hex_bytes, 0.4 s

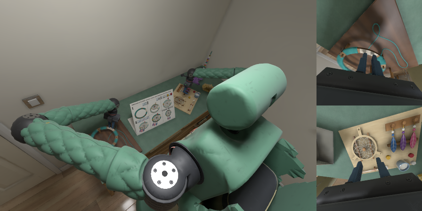R 432 960 1043, 0 100 -1, 48 1 88, 41. L -208 1019 588, -8 94 -32, 97 0 -23, 15. Base. Camera 1130, 12 76 64, 99 -16 0

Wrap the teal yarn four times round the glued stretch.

800800800800800800A1B6BC7FD8787FCB42807DD48017FF7FD
